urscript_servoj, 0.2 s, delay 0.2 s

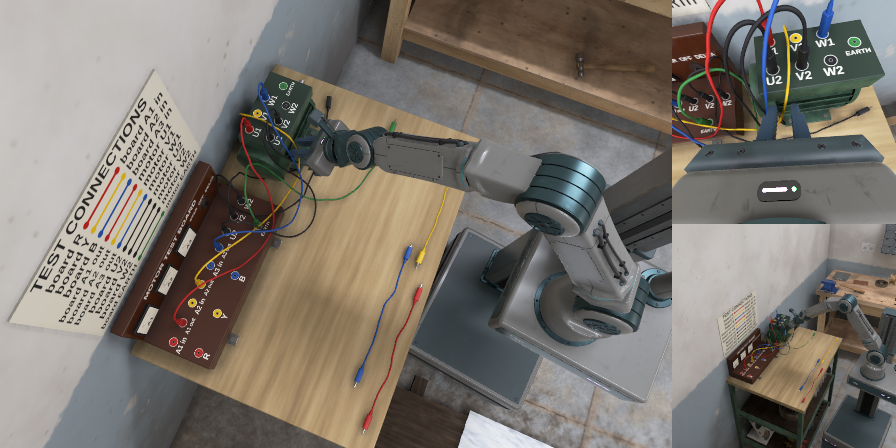R joints 85 34 -7 96 42 7 -42, 65 -691 148, 3 -70 -71, -100 -5 1, 19. Torso joints 497. Base. Camera 440 -411 1171, -25 -12 -96, -49 87 2
servoj([1.4888, 0.5876, -0.1157, 1.6826, 0.7364, 0.1253, -0.7365])
rq_move(211)
set_torso([0.497])
set_base([0.000, 0.000, 0.0000])

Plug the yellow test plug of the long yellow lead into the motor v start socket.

servoj([1.4921, 0.6152, -0.1101, 1.6557, 0.7373, 0.1216, -0.7350])
set_base([0.000, 0.000, -0.0001])
